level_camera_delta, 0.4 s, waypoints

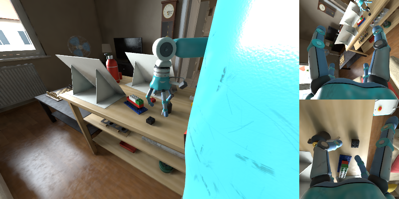R 42 236 370, -2 100 -1, -98 -2 -18, 47, tips 0 -31 123, 92 0 112, 0 30 123, -94 0 111. L -454 -68 -184, 37 26 89, 87 26 -43, 126, tips 0 73 123, 73 0 123, 0 -73 123, -73 0 123. Base. Head -60 30. Camera 340, 0 50 86, 100 0 0

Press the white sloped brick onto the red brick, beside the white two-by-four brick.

R588496509502530500501t500500500i504500496m500500500r497500497 L500500500500500500500 E500500
